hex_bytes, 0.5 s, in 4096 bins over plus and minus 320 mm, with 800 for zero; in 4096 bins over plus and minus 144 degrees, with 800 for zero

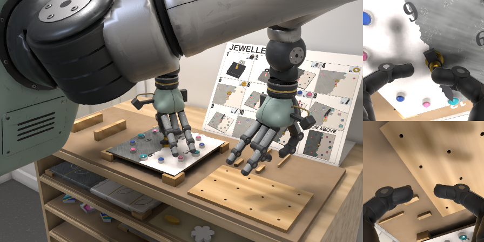R 200 373 721, 0 100 1, -88 0 -47, 23, tips 0 -21 129, 23 98 134, 0 19 131, -23 103 129. L -39 403 898, 0 100 1, -41 -1 91, 19, tips 0 18 125, 23 -101 130, 0 -18 131, -23 -102 130. Base. Camera 465, 0 36 93, 100 1 0

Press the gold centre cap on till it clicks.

8017FD802800800800D1380080080080080080080080080080080080080180F79C7FF80180D93B80088C8198007FA7FA8007AA801800800800800800800
